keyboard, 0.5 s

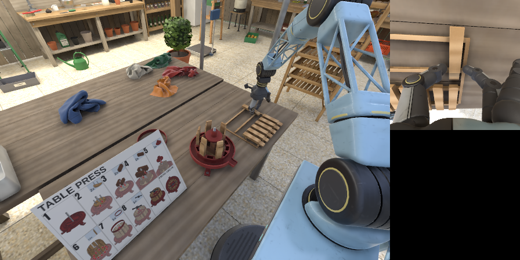R 400 707 933, 4 100 3, 68 -5 73, 35, tips 0 -31 176, 30 125 157, 0 28 178, -30 125 157. Camera 744, 1 70 72, 100 -2 0

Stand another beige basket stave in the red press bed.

> f6 s1 x4 thumb 0 4 0 middle 0 -2 0
